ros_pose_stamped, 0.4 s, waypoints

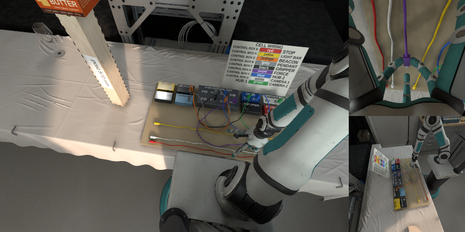R 338 -154 45, 1 -7 -100, 70 -71 5, 113, tips 0 -118 127, 112 -37 129, 10 9 144, -36 50 147, -12 -6 144. Base. Camera 5 197 870, 46 8 -88, 17 -99 0
pose: {position: {x: 0.3375, y: -0.1538, z: 0.0446}, orientation: {x: 0.925, y: 0.379, z: -0.010, w: 0.033}}
gripper: {position: 0.1130}
thumb: {thumb_x: 0.0000, thumb_y: -0.1183, thumb_z: 0.1269}
index: {index_x: 0.1116, index_y: -0.0365, index_z: 0.1292}
middle: {middle_x: 0.0095, middle_y: 0.0094, middle_z: 0.1436}
ring: {ring_x: -0.0362, ring_y: 0.0500, ring_z: 0.1475}
little: {little_x: -0.0123, little_y: -0.0063, little_z: 0.1440}
base: {forward: 0.0000, left: 0.0000, turn_left: 0.000}

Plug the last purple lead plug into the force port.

pose: {position: {x: 0.3935, y: -0.2106, z: 0.1141}, orientation: {x: 0.932, y: 0.361, z: -0.006, w: 0.020}}
gripper: {position: 0.0980}
thumb: {thumb_x: 0.0000, thumb_y: -0.1183, thumb_z: 0.1266}
middle: {middle_x: -0.0004, middle_y: 0.0018, middle_z: 0.1363}
ring: {ring_x: -0.0359, ring_y: 0.0498, ring_z: 0.1475}
little: {little_x: -0.0015, little_y: -0.0002, little_z: 0.1370}
base: {forward: 0.0000, left: -0.0001, turn_left: 0.000}
